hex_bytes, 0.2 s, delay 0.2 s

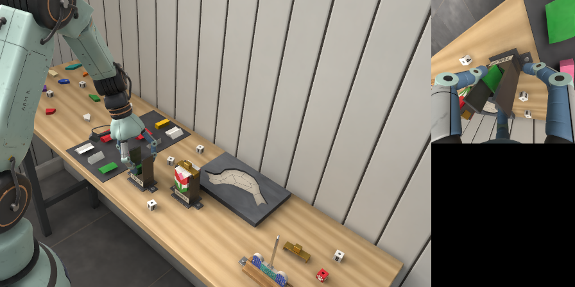R -161 755 871, 29 93 -21, 18 16 97, 62, tips 0 -37 145, 39 23 146, -30 16 146. Base. Camera 820, 5 61 79, 100 -8 0

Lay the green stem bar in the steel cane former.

82181280B82E7BF7FDAC0800800800800800800800800800800800800
